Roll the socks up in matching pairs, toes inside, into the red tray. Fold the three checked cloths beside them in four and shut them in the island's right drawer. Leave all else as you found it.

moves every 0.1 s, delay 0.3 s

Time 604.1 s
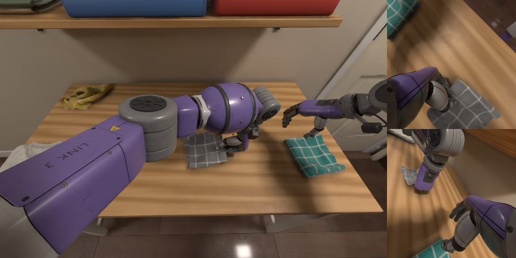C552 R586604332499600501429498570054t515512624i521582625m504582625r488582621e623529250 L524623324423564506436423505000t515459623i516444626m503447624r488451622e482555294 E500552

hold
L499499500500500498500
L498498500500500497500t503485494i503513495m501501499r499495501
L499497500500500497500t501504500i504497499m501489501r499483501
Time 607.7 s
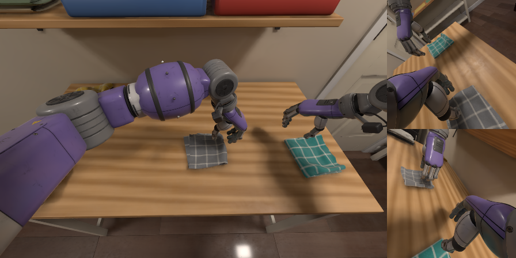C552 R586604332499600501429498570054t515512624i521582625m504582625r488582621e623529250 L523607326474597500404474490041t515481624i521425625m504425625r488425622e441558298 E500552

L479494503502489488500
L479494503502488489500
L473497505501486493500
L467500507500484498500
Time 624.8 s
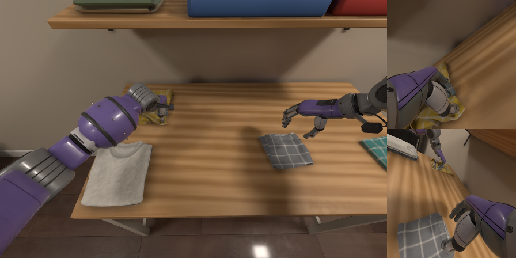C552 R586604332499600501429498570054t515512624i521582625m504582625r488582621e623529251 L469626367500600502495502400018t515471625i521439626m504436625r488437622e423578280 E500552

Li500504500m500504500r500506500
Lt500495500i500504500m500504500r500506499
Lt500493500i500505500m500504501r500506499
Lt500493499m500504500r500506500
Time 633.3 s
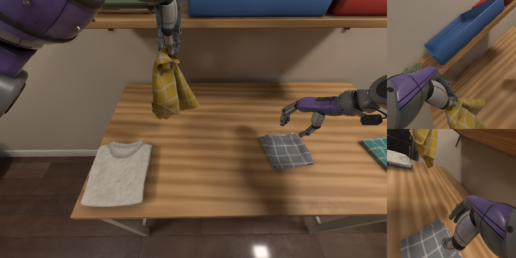C552 R580600331485598491437497578045t515517624i521578625m504578625r488577621e623529251 L489542339500600501479501402000t513459625i521454624m504447626r488453622e422534298 E500552

R483490498491509511500i500501500
R484490497492509512500i500501500
R485491497492509511500m500501500
R485492497492509511500
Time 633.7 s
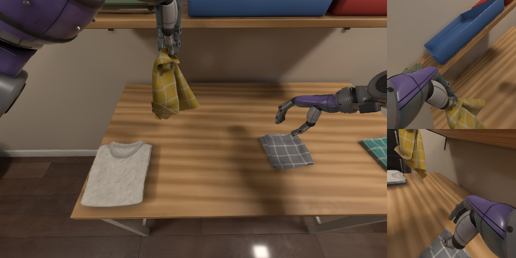C552 R572596330468593482449499586042t515518624i521576625m504576625r488577621e623529252 L489542339500600501479501402000t513459625i521454624m504447626r488453622e422534298 E500552

R484491497491509511500
R484491497491509511500
R485491497492509511500
R485492497492509511500e500499500
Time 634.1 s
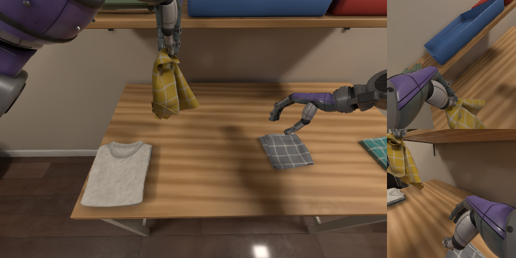C552 R565592328450584476461502592044t515518624i521576625m504577625r488577621e623529251 L489542339500600501479501402000t513459625i521454624m504447626r488453622e422534298 E500552

R484492496492509511500e500498500
R484491497491509511500
R485492497491509511500
R484492496491509512500
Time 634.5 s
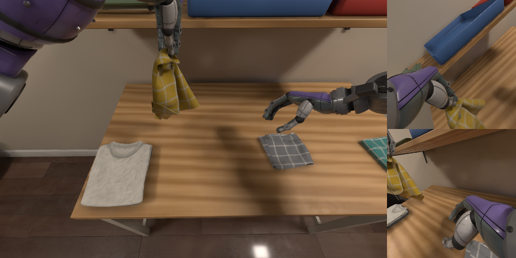C552 R558588327435572475472509596044t515518624i521576625m504577625r488577621e623529251 L489542339500600501479501402000t513459625i521454624m504447626r488453622e422534298 E500552

R483492496492508511500
R479491497492509511500
R474491498492509511500
R471491498492509511500e499504503
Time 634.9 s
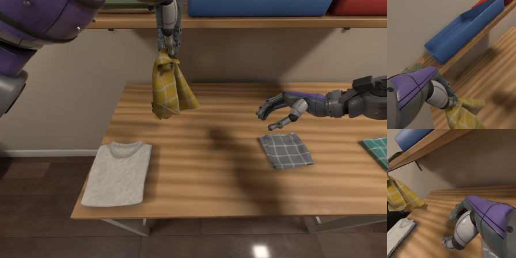C552 R551584325421557475482517597044t515518624i521576625m504577625r488577621e623529250 L489542339500600501479501402000t513459625i521454624m504447626r488453622e422534298 E500552

R471491499492508510500e498507505
R472491499492508510500e498504506
R472491499492508511500
R471491498492509511500
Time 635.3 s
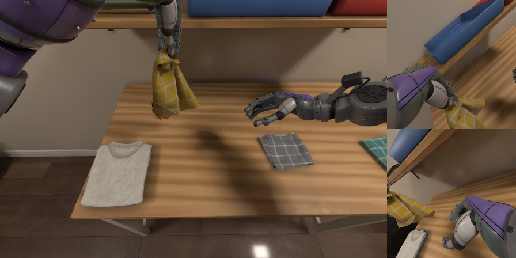C552 R539579325411541480491527596044t515518624i521576625m504577625r488577621e623531251 L489542339500600501479501402000t513459625i521454624m504447626r488453622e422534298 E500552

R472492498492509510500
R472491498492509510500
R471491499492508511500
R470491498492508511500
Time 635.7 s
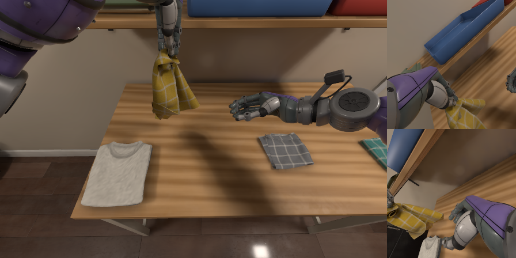C552 R526575324404525488498537593044t515518624i521576625m504577625r488577621e621530256 L489542339500600501479501402000t513459625i521454624m504447626r488453622e422534298 E500552

R470492498492509511500e488486524
R471491498492509510500e486485525
R472491498492508510500
R483495499495505506500
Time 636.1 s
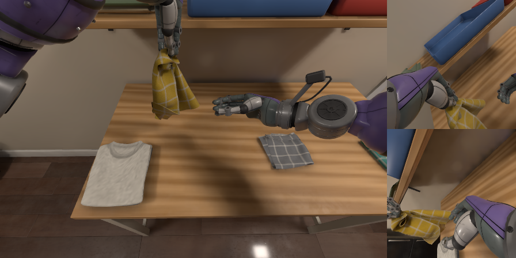C552 R514571324400509498503548588044t515518624i521576625m504577625r488577621e617526264 L489542339500600501479501402000t513459625i521454624m504447626r488453622e422534298 E500552

R494499499498502502500
hold
hold
hold
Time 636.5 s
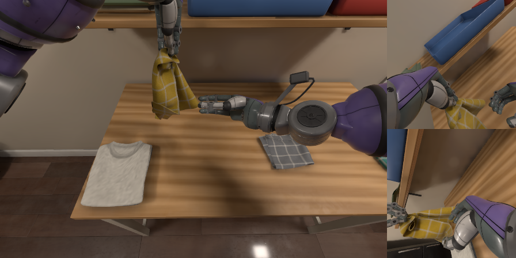C552 R507568324400500505505555584044t515518624i521576625m504577625r488577621e613524271 L489542339500600501479501402000t513459625i521454624m504447626r488453622e422534298 E500552

hold
R500499500
R499499500
hold
hold
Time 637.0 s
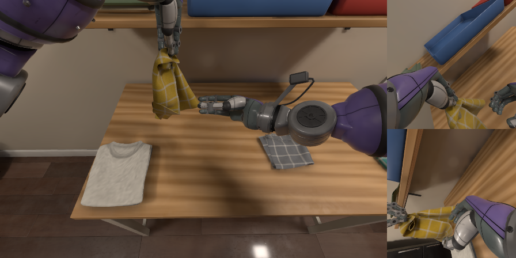C552 R507568324400500505505555584044t515518624i521576625m504577625r488577621e613524271 L489542339500600501479501402000t513459625i521454624m504447626r488453622e422534298 E500552

hold
hold
hold
hold
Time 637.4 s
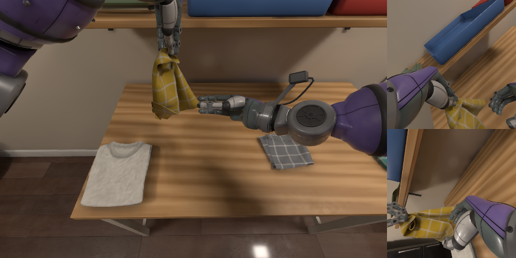C552 R506568324400500505505555584044t515518624i521576625m504577625r488577621e612523271 L489542339500600501479501402000t513459625i521454624m504447626r488453622e422534298 E500552

R499502500493500501500t500498500i500502500m500501500r500501500
R497504500487500501500t500492500i500507500m500507500r500507500
R496505500484500501500t500492500i500508500m500508500r500508500
R496505500483500501500e491479509
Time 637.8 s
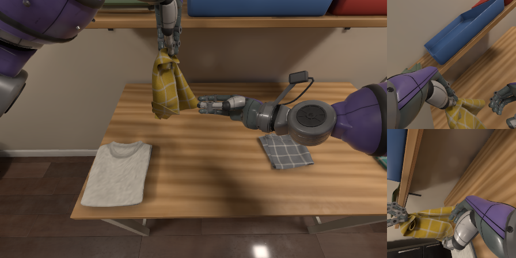C552 R506568324400500505504557582045t515517624i521577625m504577625r488577621e612523271 L489542339500600501479501402000t513459625i521454624m504447626r488453622e422534298 E500552

R496505500483500500500
R496504500484500500500
R496505500483500501500
R497505500483500501500
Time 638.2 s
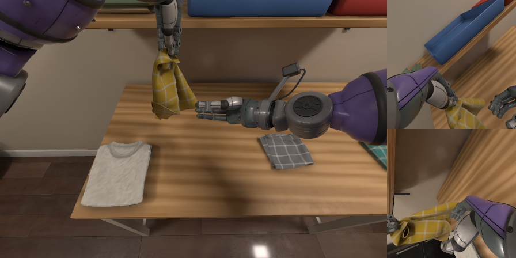C552 R505570324400500505503575566060t515510624i521584625m504584625r488585621e608516275 L489542339500600501479501402000t513459625i521454624m504447626r488453622e422534298 E500552

R496505500484500501500
R496505500484500500500
R496505500483499500500e494496506
R496505500484499501500
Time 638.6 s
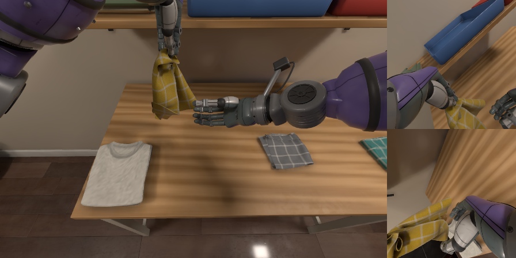C552 R503572324400499506502589546060t515510624i521584625m504585625r488585621e605512278 L489542339500600501479501402000t513459625i521455624m504447626r488453622e422534298 E500552

R493506500485500501500
R490505500486500501500
R489504501487500500500e491504510
R489504501489500500500e494507509
